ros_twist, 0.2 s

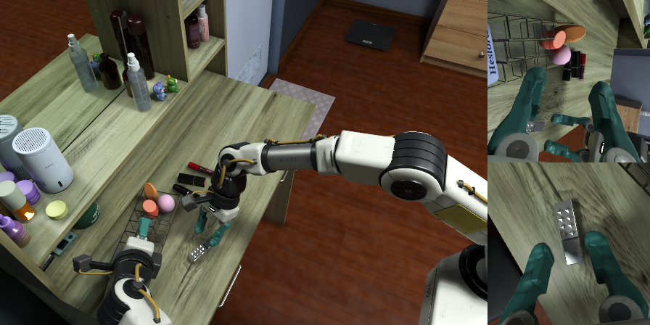R 618 -41 59, 15 49 -86, 95 -30 0, 30. L 713 52 133, 47 -73 -49, -15 -62 77, 40. Camera 389 295 815, 25 -57 -78, -91 -42 1

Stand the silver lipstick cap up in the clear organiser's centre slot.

right_twist: {linear: {x: -0.002, y: 0.001, z: 0.000}, angular: {x: -0.04, y: 0.01, z: 0.01}}
right_gripper: {position: 0.030}
left_twist: {linear: {x: 0.000, y: 0.000, z: 0.000}, angular: {x: 0.00, y: 0.00, z: 0.00}}
left_gripper: {position: 0.040}
